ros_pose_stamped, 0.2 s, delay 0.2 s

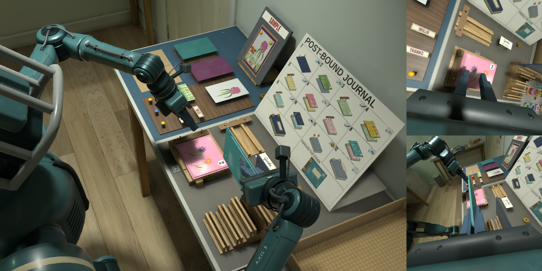R 517 -70 216, -1 89 -45, 100 -1 -4, 4. L 494 213 122, 43 -25 -87, 8 -95 31, 25. Base. Camera 146 -652 1021, 29 64 -71, 92 -40 0
right_pose: {position: {x: 0.5170, y: -0.0700, z: 0.2160}, orientation: {x: -0.614, y: -0.591, z: -0.359, w: 0.381}}
right_gripper: {position: 0.0036}
left_pose: {position: {x: 0.4943, y: 0.2127, z: 0.1218}, orientation: {x: 0.964, y: 0.070, z: 0.212, w: 0.143}}
left_gripper: {position: 0.0247}
base: {forward: 0.0000, left: 0.0000, turn_left: 0.000}

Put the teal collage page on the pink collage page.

right_pose: {position: {x: 0.5395, y: -0.0335, z: 0.2365}, orientation: {x: -0.686, y: -0.439, z: -0.263, w: 0.518}}
right_gripper: {position: 0.0000}
left_pose: {position: {x: 0.4808, y: 0.1775, z: 0.1558}, orientation: {x: 0.898, y: 0.160, z: 0.261, w: 0.315}}
base: {forward: -0.0001, left: 0.0002, turn_left: 0.000}
